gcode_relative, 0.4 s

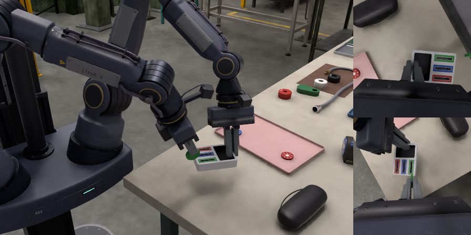R 386 250 143, -1 44 -90, 94 -29 -15, 4. L 402 375 88, 31 -15 -94, -44 -90 0, 5. Camera 926 -205 638, -69 52 -50, 61 80 0

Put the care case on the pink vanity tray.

T1 G91 G1 X2.9 Y2.4 Z1.8 A-3.2 B-7.0 C2.4 S0.3
T2 G91 G1 X1.5 Y14.1 Z7.3 A0.2 B-0.3 C9.6 S0.0
